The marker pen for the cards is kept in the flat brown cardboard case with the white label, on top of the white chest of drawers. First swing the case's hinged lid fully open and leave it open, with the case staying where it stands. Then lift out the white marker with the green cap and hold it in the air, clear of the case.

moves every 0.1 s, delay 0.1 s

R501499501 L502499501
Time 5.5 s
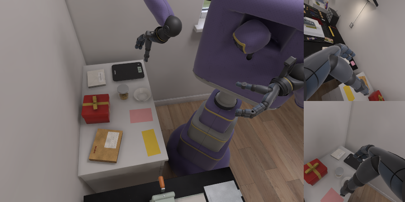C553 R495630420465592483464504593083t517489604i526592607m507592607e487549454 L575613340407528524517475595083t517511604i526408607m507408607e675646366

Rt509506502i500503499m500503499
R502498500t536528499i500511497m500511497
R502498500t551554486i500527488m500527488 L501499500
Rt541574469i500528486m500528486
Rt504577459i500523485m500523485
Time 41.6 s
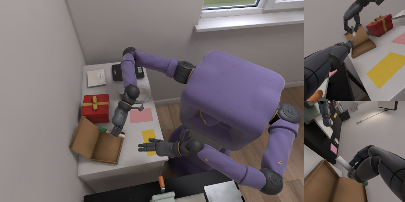C553 R464693352452583472493464407009t517527606i526551606m507551606e477666461 L514705335472594519596527509027t551412563i526370585m507370585e616678297

hold
hold
hold
hold
hold
hold
hold
hold
hold
hold
hold
hold
hold
hold
hold
hold
hold
hold
hold
hold
hold
hold
hold
hold
hold
hold
hold
hold
hold
hold
hold
hold
hold
hold
hold
hold
hold
hold
hold
hold
hold
hold
hold
hold
hold
hold
hold
hold
hold
hold
hold
hold
hold
hold
hold
hold
hold
hold
Rt502512496
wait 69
Rt501511497i500491496m500495498
done
